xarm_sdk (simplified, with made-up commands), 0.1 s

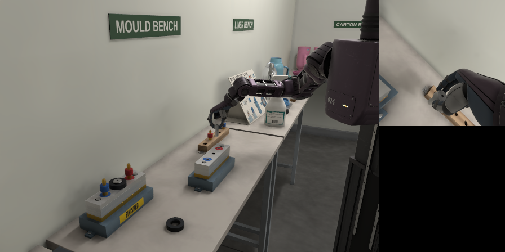R 337 -470 136, 0 0 -100, 82 -57 0, 19, tips 13 23 104, 20 54 105, 5 57 105, -9 35 47, -18 35 43. Base. Camera 703 755 559, -19 -93 -32, -98 19 0
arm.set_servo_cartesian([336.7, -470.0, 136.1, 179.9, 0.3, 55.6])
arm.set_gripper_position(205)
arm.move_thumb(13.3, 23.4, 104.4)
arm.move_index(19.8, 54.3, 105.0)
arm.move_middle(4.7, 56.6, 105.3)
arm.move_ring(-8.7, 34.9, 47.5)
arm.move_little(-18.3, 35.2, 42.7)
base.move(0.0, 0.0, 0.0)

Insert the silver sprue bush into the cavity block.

arm.set_servo_cartesian([350.9, -431.2, 145.8, 180.0, 0.2, 55.6])
arm.set_gripper_position(51)
arm.move_thumb(14.7, 40.9, 98.5)
arm.move_index(19.1, 46.3, 102.3)
arm.move_middle(4.4, 46.2, 101.5)
arm.move_ring(-8.7, 35.9, 46.5)
arm.move_little(-18.1, 35.2, 42.5)
base.move(0.1, 0.0, 0.0)
